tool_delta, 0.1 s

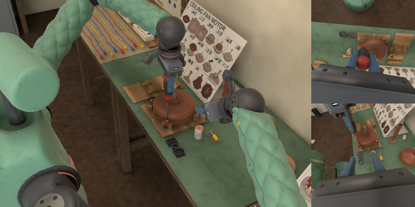R 152 719 824, -34 64 69, 90 0 44, 46. L 40 749 977, -2 100 0, -31 0 95, 29. Camera 963, 0 65 76, 100 1 0

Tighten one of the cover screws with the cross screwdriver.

R500500500 L500500504500499554471
